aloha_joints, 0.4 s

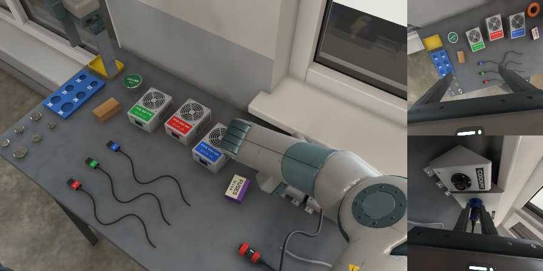R joints 98 -8 -122 83 -108 99 -154, 674 -24 80, 47 -62 -63, 71 -16 68, 26. L joints -16 118 20 107 116 -84 24, 481 505 283, 0 0 -100, 0 -100 0, 128. Torso joints 634. Base. Camera 233 -140 858, 37 45 -81, 71 -70 -6
[-0.278, 2.061, 0.344, 1.860, 2.030, -1.467, 0.418, 1.00, 1.714, -0.138, -2.128, 1.440, -1.890, 1.733, -2.692, 0.20, 0.634, 0.000, 0.000, 0.000]

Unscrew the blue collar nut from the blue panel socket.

[-0.279, 2.060, 0.343, 1.859, 2.029, -1.466, 0.418, 1.00, 1.731, -0.192, -2.233, 1.516, -1.988, 1.744, -2.770, 0.00, 0.634, 0.000, 0.000, 0.000]
